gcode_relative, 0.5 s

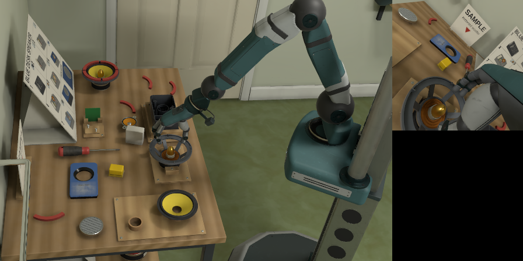R 513 194 106, 1 -4 -100, 91 42 -1, 59, tips 15 10 124, 24 83 125, 6 85 125. Base. Camera 38 1463 1278, 23 -74 -64, -92 -38 10

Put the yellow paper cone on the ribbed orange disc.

G91 G1 X-0.4 Y-0.1 Z2.6 A0.0 B0.0 C0.0 S72.7
M100 (thumb) -0.1 -11.9 0.0
M100 (index) 0.0 14.8 -3.0
M100 (middle) 0.0 6.5 -1.0
